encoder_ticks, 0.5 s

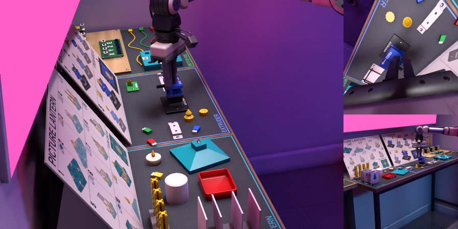R joints 43 88 -85 104 89 -95 -93, 734 74 90, 1 0 -100, 45 89 1, 13. Torso joints 590. Camera 614 1486 763, 8 -87 -48, -100 -5 -7
2542,3045,1083,3233,3058,964,991,13,590

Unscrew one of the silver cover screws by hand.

2537,3039,1086,3228,3054,954,1777,13,590
